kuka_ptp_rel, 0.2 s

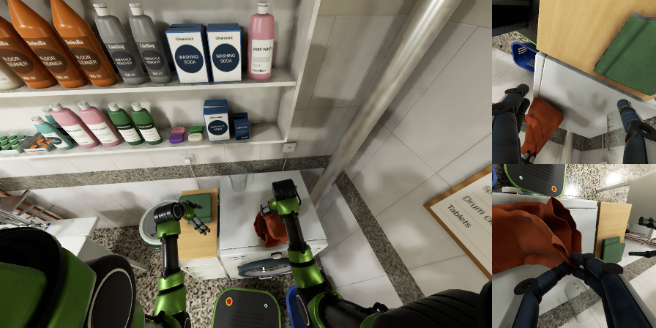R joints -18 4 115 -13 -112 -89, 464 -52 1091, 0 49 -87, -25 85 47, 0, tips 0 -10 144, 12 4 146, -12 3 146. L joints 20 -13 119 16 -70 -161, 434 252 1032, 8 -45 -89, 87 46 -15, 126, tips 0 75 145, 12 -73 146, -12 -74 147. Torso joints 818. Base. Head 5 48. Camera 111 7 1822, 66 6 -75, 9 -100 0

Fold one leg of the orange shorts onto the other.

R: PTP_REL {A1 3.77, A2 -1.10, A3 2.68, A4 6.52, A5 0.15, A6 2.50}
